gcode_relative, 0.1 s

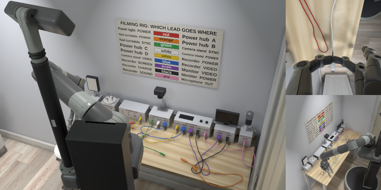R 518 353 99, -1 8 -100, -96 27 3, 0, tips 0 -13 158, 30 95 176, 0 7 160, -30 95 176. Base. Camera -809 -318 1312, 79 17 -59, 16 -99 -6

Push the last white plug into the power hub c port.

G91 G1 X-5.8 Y-20.9 Z15.1 A0.0 B0.0 C-5.5 S0.0
